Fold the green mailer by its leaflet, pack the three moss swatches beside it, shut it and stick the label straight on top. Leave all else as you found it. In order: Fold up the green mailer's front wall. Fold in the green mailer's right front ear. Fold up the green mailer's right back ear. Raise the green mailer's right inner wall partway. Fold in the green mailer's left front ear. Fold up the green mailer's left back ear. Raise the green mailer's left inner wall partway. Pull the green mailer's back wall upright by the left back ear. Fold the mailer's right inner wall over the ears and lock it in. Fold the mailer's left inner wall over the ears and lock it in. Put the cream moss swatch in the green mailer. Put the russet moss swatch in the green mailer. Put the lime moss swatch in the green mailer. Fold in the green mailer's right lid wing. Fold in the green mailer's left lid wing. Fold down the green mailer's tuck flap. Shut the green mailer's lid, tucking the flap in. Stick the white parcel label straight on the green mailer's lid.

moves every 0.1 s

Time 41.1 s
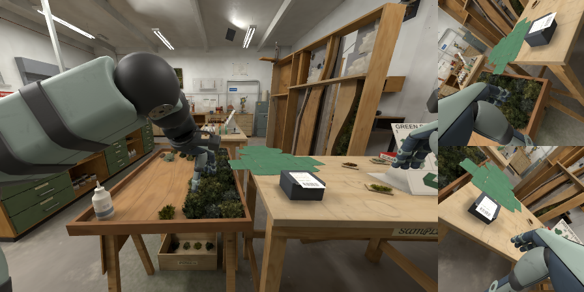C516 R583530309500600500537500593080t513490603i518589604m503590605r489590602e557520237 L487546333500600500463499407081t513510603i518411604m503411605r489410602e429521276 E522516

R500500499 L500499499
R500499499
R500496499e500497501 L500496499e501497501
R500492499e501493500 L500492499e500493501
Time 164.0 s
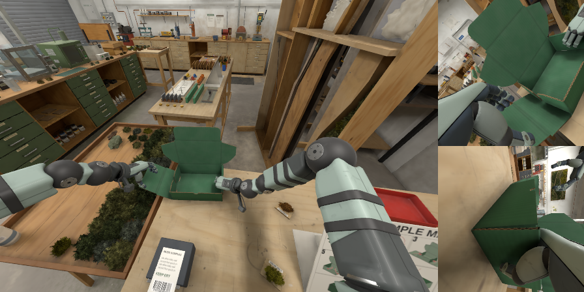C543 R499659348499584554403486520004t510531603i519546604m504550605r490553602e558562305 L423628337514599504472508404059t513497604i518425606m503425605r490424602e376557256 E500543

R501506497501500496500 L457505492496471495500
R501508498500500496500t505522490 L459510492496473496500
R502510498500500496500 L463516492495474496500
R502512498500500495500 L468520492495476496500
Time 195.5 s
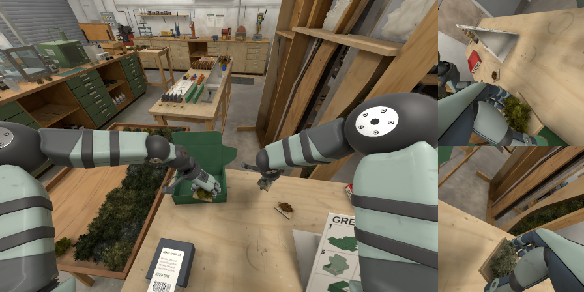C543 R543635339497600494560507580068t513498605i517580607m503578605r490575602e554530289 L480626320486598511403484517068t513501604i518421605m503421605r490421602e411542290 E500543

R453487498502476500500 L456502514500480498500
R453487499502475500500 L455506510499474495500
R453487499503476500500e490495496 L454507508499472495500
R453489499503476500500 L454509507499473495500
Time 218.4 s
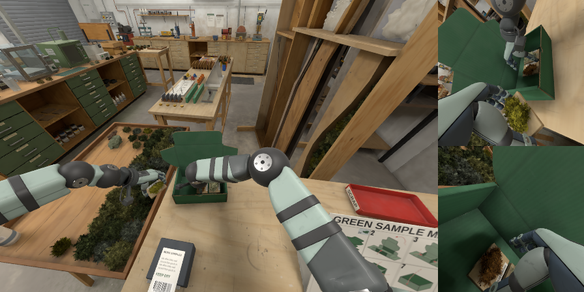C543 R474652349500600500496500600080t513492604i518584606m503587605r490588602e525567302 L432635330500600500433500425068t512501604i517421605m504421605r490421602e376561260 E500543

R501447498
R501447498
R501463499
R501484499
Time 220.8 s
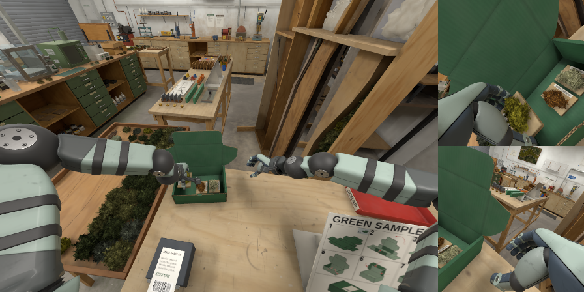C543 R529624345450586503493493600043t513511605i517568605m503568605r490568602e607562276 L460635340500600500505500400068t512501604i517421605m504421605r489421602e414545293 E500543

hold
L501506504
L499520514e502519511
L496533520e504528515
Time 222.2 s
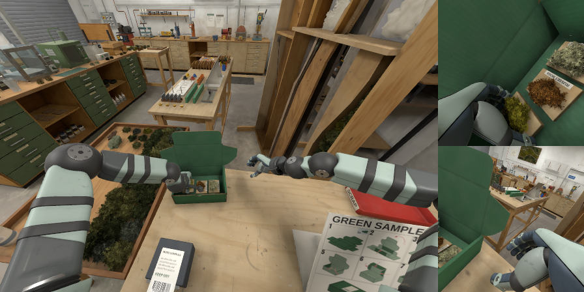C543 R529624345450586503493493600043t513511605i517568605m503568605r490568602e606562276 L460660348499600501505501400068t512501604i518421605m504421605r489421602e417563301 E500543

L500503499
L499505499r500501500
L499505499
L499504499
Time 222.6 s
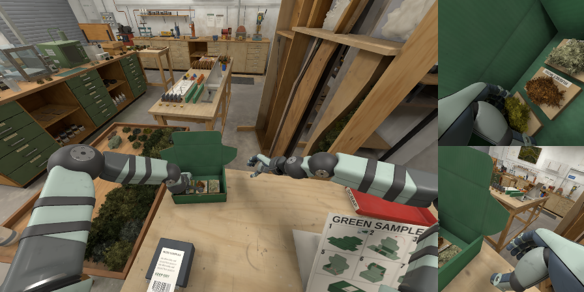C543 R528624345450586503493493600043t513511605i517568605m503568605r490568602e606562276 L460662348499600500505500400068t512501604i518421606m504421605r490420603e417564301 E500543

L500505499
L500505499
L500505499
L499499499
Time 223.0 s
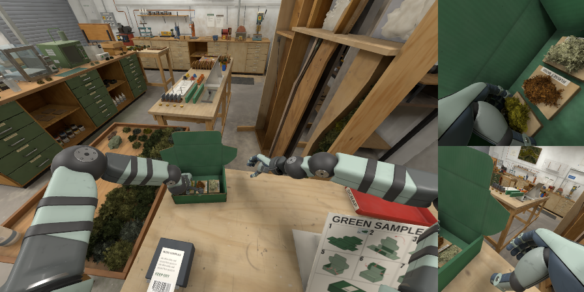C543 R528624345450586503493493600043t513511605i517568605m503568605r490568602e606562277 L460663349499600501505501400068t511501604i518421606m504421605r490420602e418565302 E500543

Lt502486501i499507500
hold
hold
hold
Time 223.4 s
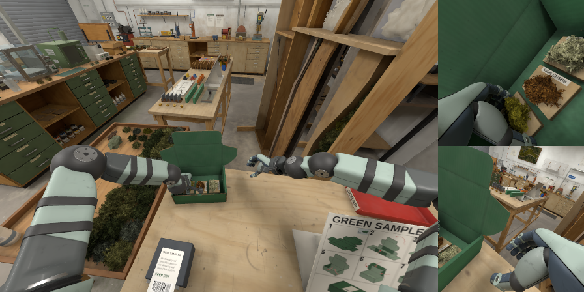C543 R528624345450586503493493600043t513511605i517568605m503568605r490568602e606562276 L460663348499600500504500400068t512501604i518421605m504421605r490420602e418565302 E500543

hold
Lt501490501i500505501m500503500
Lt500497500i500501500m500501500r500501500
Lt500501500i500499500m500499500r500499500
hold
Lt500501500i500499500m500499500r500498500
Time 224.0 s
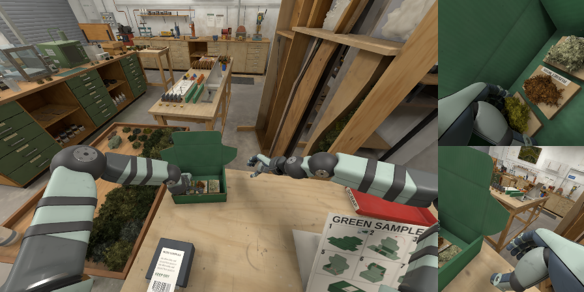C543 R528624345450586503493493600043t513511605i517568605m503568605r490568602e606562276 L460663348499600500505501400072t512503604i518419605m504419605r490419602e418565302 E500543

Li500499500m500499500r500498500
Lt500503500i500497500m500496500r500496500
Lt500506499i500493500m500493500r500493500
Lt500507499i500492499m500492500r500493500
Li500495499
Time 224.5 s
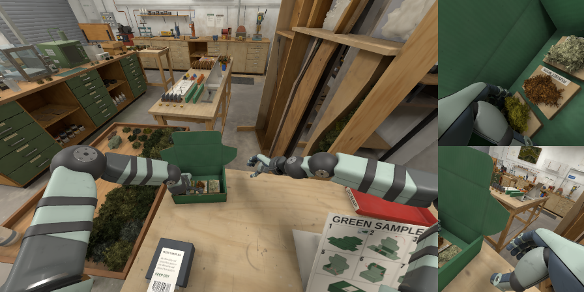C543 R528624345450586503493493600043t513511605i517568605m503568605r490568602e606562276 L460663348499600500505501400081t512510603i518411604m503412605r489411603e418565302 E500543

hold
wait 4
L500503499
L500507499
L499509498
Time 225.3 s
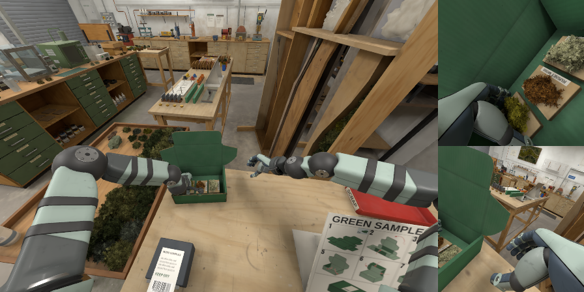C543 R528624345450586503493493600043t513511605i517568605m503568605r490568602e606562277 L460664349499600502505502400081t512511603i518410604m503411605r489410603e418566302 E500543

L499511498
Lt501499500
hold
Lt502498501
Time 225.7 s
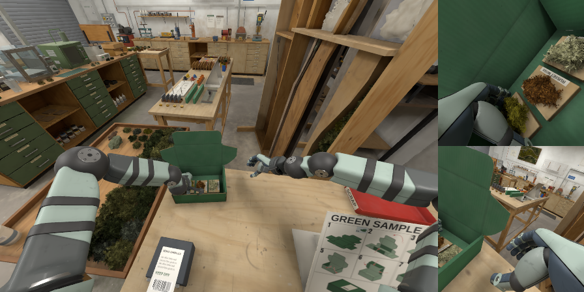C543 R528624346450586503493493600043t513511605i517568605m503568605r490568602e606562278 L460664350499600503505503400081t512512602i518410604m503411604r489410603e418566304 E500543

hold
L498510497t502496501m501499502
Lt502496501m502498502
hold
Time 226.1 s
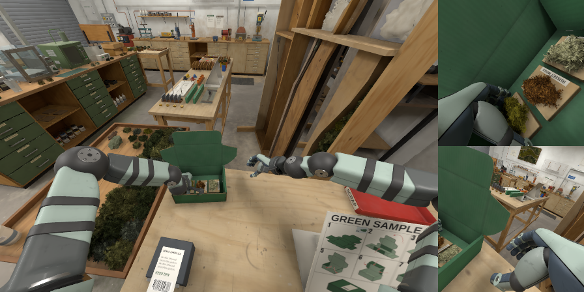C543 R528624346450586503493493600043t513511605i517568605m503568605r490568602e606562278 L460664350499600503505503400081t512512602i518410604m503411605r489410603e418566304 E500543

Re496489501 Lt503496502
Re491477502
Re487472503 Lt503495501
R498500501e485472503 Lt503495501
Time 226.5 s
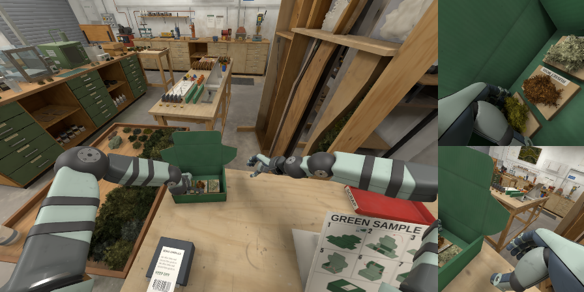C543 R528624346450586503493493600043t513511605i517568605m503568605r490568602e603555279 L460664350499600503505503400081t512512603i518410604m503411605r489410603e418566304 E500543

Re482472504
Re480472504
Re477472504
R499500501e474473505 Lt503494501
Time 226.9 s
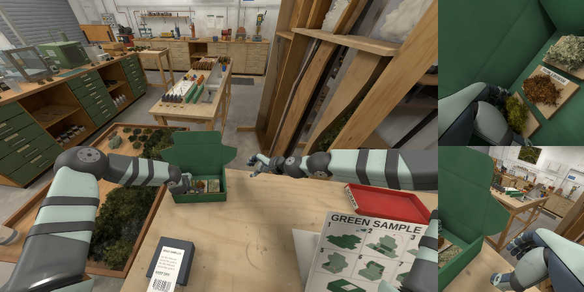C543 R528624346450586503493493600043t513511605i517568605m503568605r490568602e595543281 L460664350499600503505503400081t513511603i518410604m503410605r489410603e418566304 E500543

Re471474505 Lt503493502m502499501
Re469476506
Re466479506 Lt503492502
R499499501e464481507 Lt502493501
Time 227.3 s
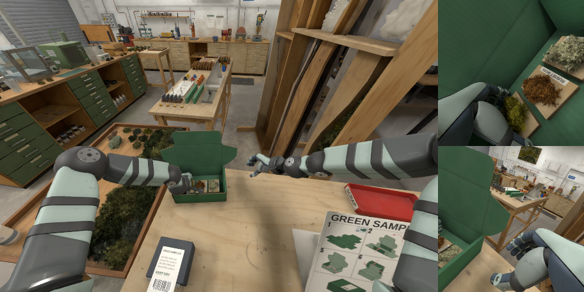C543 R528624346450587502493493600043t513511605i517568605m503568605r490568602e582533283 L460664350499600503505503400081t513511603i518410604m503410605r489410603e418566304 E500543

Re463485507
Re474491505 Lt502494501
Lt502496501
hold
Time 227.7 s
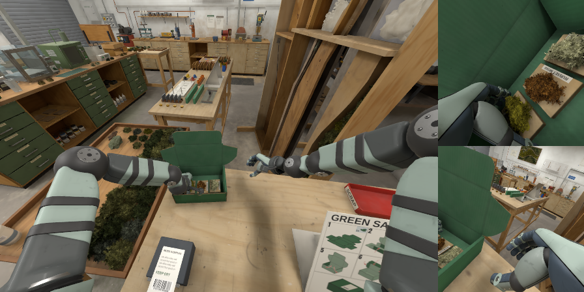C543 R528624346450587502493493600043t513511605i517568605m503568605r490568602e572529285 L460664350499600502505502400081t513510603i518410604m504410605r489410603e419566304 E500543

hold
hold
Lm501499501
Lt502496501
R500500501
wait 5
Lt501496501
Lm501498501
hold
hold
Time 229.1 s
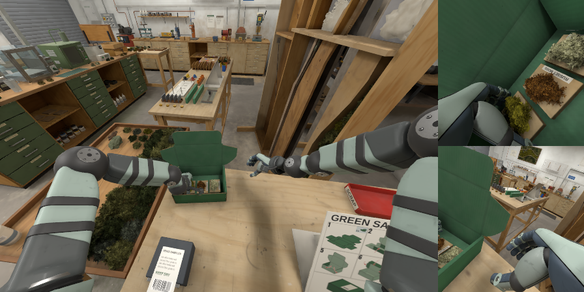C543 R529624346450587502493493600043t513511605i517568605m503568605r490568602e571529285 L460664350499600502505503400081t513510603i518410604m503410605r489410603e418566304 E500543

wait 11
Lm502498500
hold
hold
hold
hold
hold
hold
hold
hold
hold
hold
Lm501499501
hold
hold
hold
hold
hold
hold
Lt502496500
hold
hold
Lm501499502
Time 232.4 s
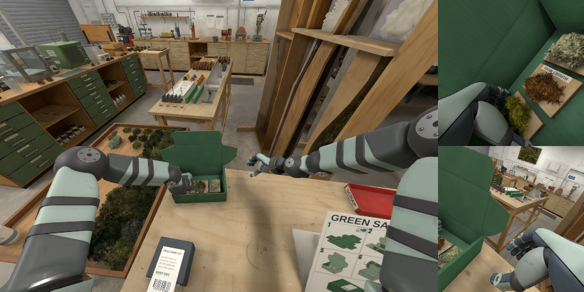C543 R529624346450587502493493600043t513511605i517568605m503568605r490568602e571529285 L460664350499600502505502400081t513510602i518410604m503410605r489410603e418566304 E500543

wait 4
Lm501500501
hold
hold
hold
R499501503500500502500 Lm502500500
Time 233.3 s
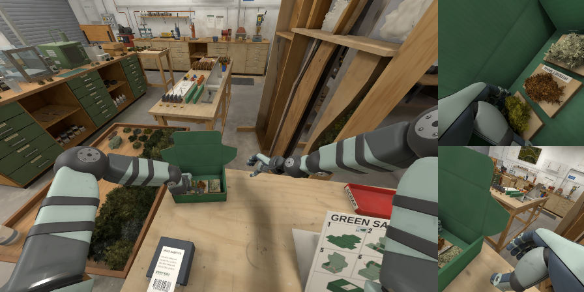C543 R529624347450587502493493600043t513511605i517568605m503568605r490568602e571529285 L460664350499600503505503400081t513510602i518410604m503410606r489410603e418566304 E500543

R497501512500502511500
R496501523499504521500 Lm502501500
R496502529499504526500 Lt501496501m501501501
R496502530499504525500
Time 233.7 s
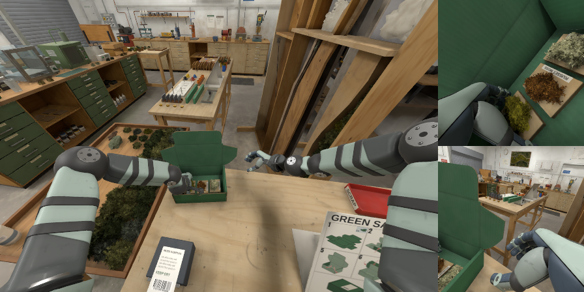C543 R526624354430572504499493600043t513511605i517568605m503568605r490568602e580540289 L460664350499600502505502400081t513510602i518410604m504410605r489410603e418566304 E500543

R494502529499503515500
R491502529
R485502527 L498511498
R480503523
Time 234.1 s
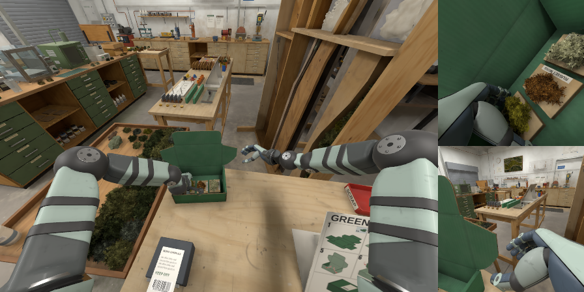C543 R522624366421562505502495600043t513511605i517568605m503568605r490568602e579549295 L460664350499600502505502400081t513511602i518410604m503410605r489410603e418566303 E500543

R473505516
R469506506502500500500
R481511485508500497500
R496516467515500493500t500498500i500502500m500502500r500501500
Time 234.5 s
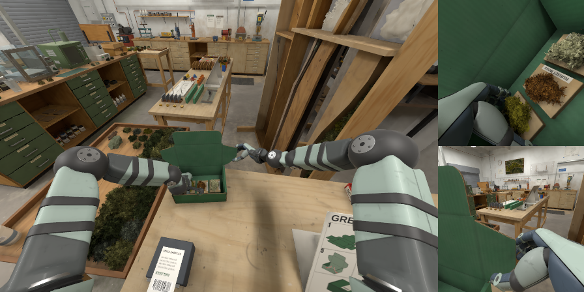C543 R513627367422562508502490599043t513511605i517568605m503568605r490568602e573551299 L460664350499600502505502400081t513511602i518410604m503410605r489410603e418566303 E500543

R497515464519500491500r500502500
R488511472520500490500
R480508482520499489500t500496500i501502500m500503500r500503500 Lm501501502
R476507488520498489500t500497500i501500500r500502500 Lm502501502
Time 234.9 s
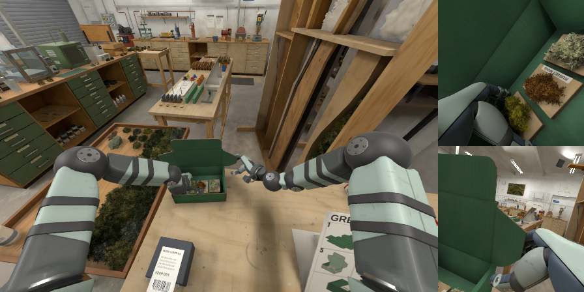C543 R509632356432568527499462592050t513509605i517573605m503570605r490571602e571554300 L460664350499600502505502400081t512510602i518410604m503410605r489410603e418566304 E500543

R475506491519497490500t500495500i501501500m500505500r500504500
R474506492517498491500t500498500i501499500m500502500r500502500
R470504492515498491500t500495500i502501501m500504500r500505500
R464504493513499491500t500498500i503499501m500502500r500502500
